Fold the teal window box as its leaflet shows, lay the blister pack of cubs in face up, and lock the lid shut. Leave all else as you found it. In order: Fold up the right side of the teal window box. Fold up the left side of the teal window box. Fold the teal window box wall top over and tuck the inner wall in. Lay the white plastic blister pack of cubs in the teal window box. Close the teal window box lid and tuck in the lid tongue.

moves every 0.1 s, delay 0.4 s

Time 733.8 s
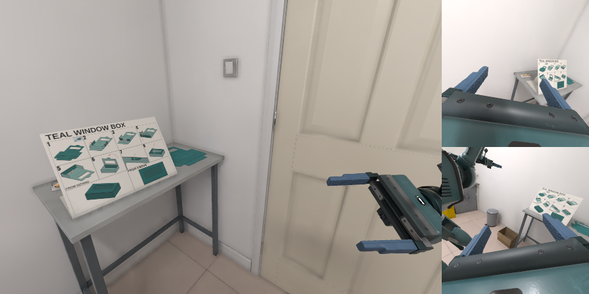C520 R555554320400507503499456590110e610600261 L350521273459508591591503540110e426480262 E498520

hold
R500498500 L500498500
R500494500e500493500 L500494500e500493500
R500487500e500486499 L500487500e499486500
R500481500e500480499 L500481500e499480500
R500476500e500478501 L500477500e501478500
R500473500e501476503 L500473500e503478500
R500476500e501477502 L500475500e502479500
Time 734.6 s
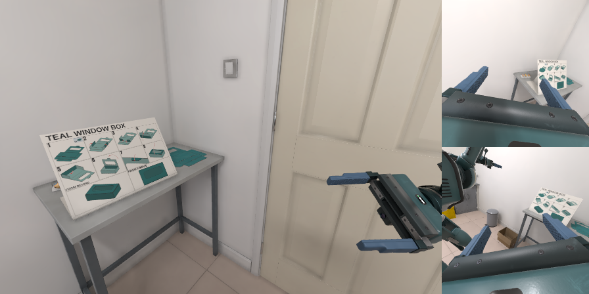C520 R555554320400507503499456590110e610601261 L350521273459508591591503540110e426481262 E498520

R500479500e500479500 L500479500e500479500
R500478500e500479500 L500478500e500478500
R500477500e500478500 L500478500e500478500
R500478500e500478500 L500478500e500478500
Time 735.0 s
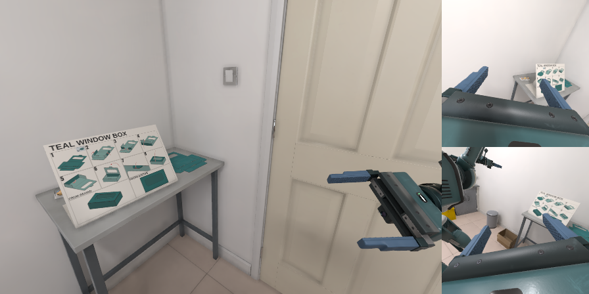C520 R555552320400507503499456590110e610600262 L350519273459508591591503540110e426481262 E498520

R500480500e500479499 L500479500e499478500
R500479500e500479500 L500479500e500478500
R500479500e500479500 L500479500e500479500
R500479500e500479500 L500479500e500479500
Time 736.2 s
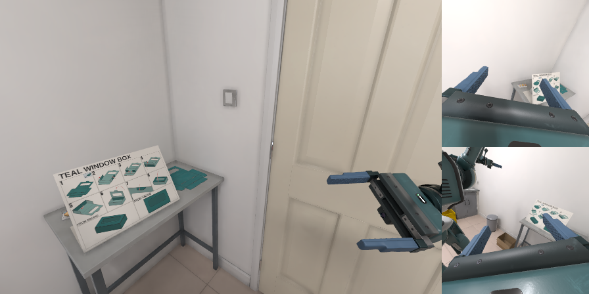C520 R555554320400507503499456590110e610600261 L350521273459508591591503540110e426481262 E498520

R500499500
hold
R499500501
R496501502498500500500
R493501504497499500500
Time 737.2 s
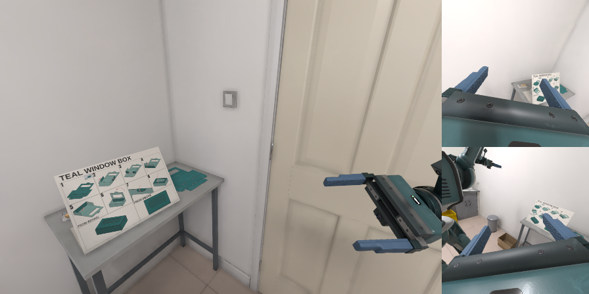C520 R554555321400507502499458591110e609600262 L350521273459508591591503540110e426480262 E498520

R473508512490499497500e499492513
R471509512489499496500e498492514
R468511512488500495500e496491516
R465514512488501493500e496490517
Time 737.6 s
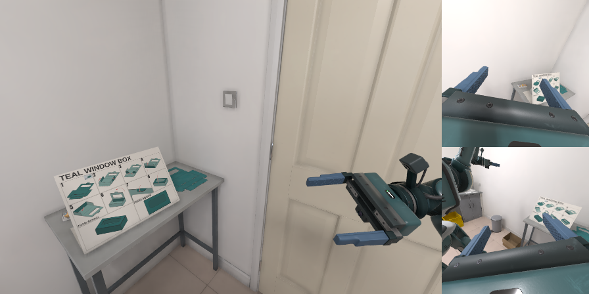C520 R546556325401510499496467594110e608598267 L350521273459508591591503541110e426480262 E498520

R464517511488501492500e496489518
R464519511488501492500e496487518
R465522510488502491500e496485518
R466525509488503489500e496484517
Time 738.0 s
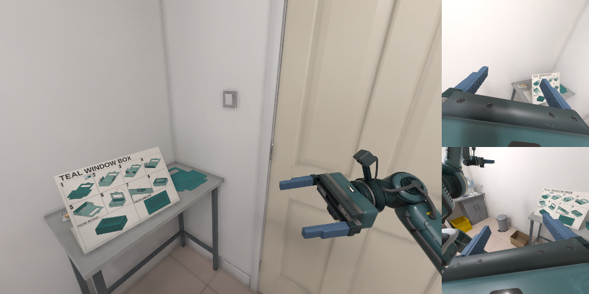C520 R534560330401516496494483598110e607595273 L350521273459508591591503541110e426480262 E498520

R468529508488504488500e497483517
R470531507489505487500e496482517
R474534507491506486500e497481516
R479537507492507485500e497480515
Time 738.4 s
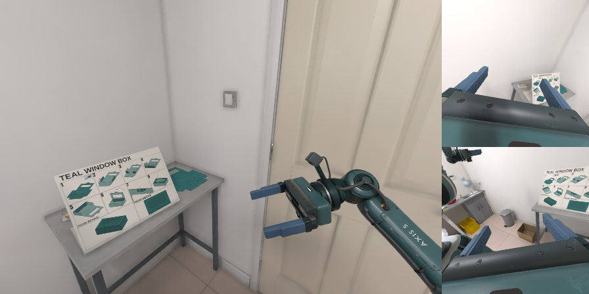C520 R518568334404527494494502600110e605590281 L350521273459508591591503541110e426480262 E498520

R485539508492508485500e497479514
R490539508494508485500e497479513
R495539509495509485500e498478512
R501539510496509486500e498477511
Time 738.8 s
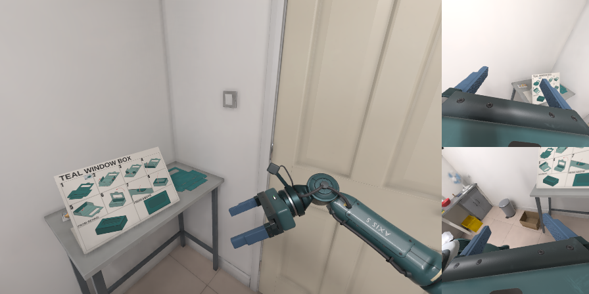C520 R506582338410543494503518598110e603582288 L350521273459508591591503541110e426480262 E498520

R507538512497510486500e498476510
R513536512499510486500e498479508
R517534513500510487500e498480507
R521531514501510488500e499478506
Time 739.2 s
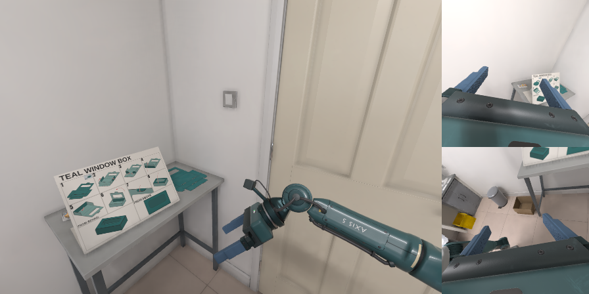C520 R501598341421562500519526595110e601573294 L350521273459508591591503541110e426480262 E498520

R524528514501510488500e498478506
R526524514501509489500e499480504
R527521514502508490500e499482503
R528517513503508491500e501483501
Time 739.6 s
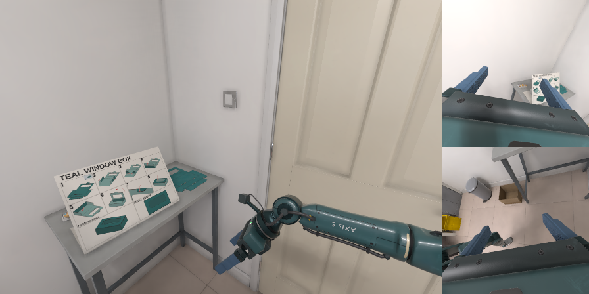C520 R506614347435576508538522590110e601564297 L350521273459508591591503541110e426480262 E498520

R527514512502507492500e499485502
R526512511502507493500e500486501
R523510510502506494500e498488502
R520507509502505495500e500490501
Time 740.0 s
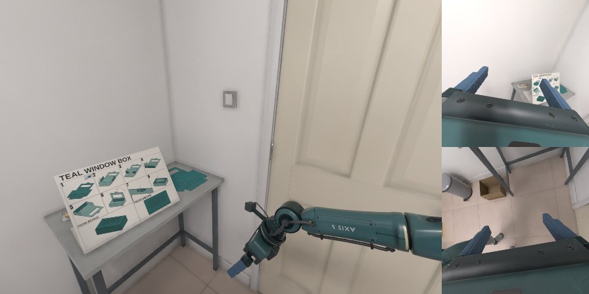C520 R517625353450585518553513584110e600556299 L350521273459508591591503541110e426480262 E498520

R517504507502504496500e500493500
R513504505501503497500e501494499
R509502503501502498500
R504501502
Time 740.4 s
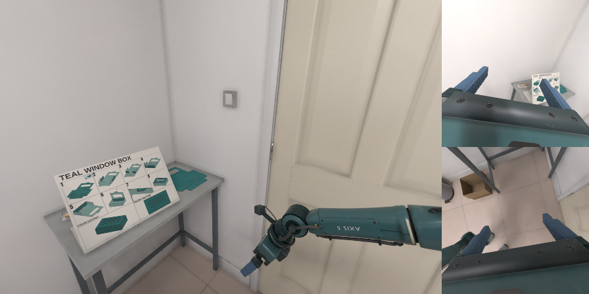C520 R528630357461589525562505578110e600550300 L350521273459508591591503540110e426480262 E498520

R502500501500500499500
R500500500
hold
hold
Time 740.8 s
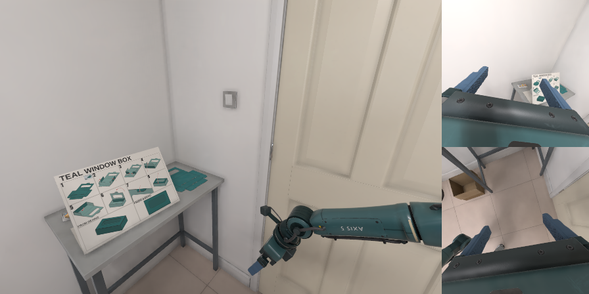C520 R533632360466590529566501575110e600548300 L350521273459508591591503540110e425480262 E498520

hold
L500501499
L499502498499499500500
L497504497497498501500
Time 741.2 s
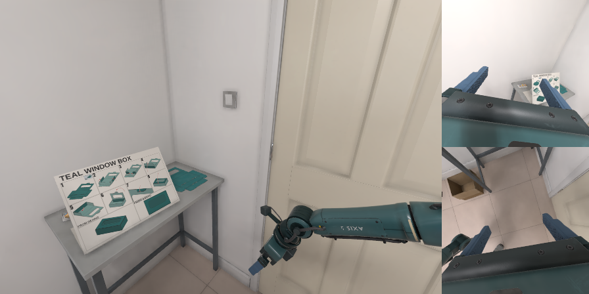C520 R534632360467590529566500575110e600547300 L350521273459508591591503540110e425480262 E498520

L496505496496498502500
L495507495495497502500e497506508
L493508493494496502500e496508510
L493510491493495502500e495508511
L492511489492495503500e494508511
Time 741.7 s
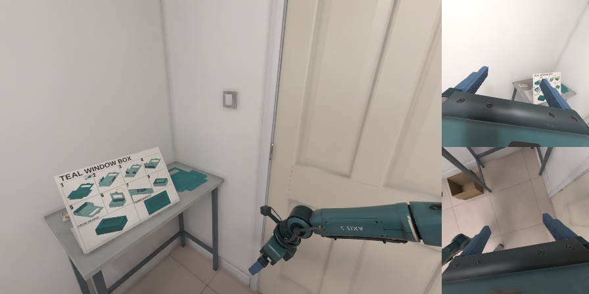C520 R534632360467590529566500575110e600547300 L350522272458509590591504542110e425481263 E498520

L491512487490494503500e493510512
L490512485489494504500e492512514
L490512482487493505500e491513515
L490512480486493505500e491515516
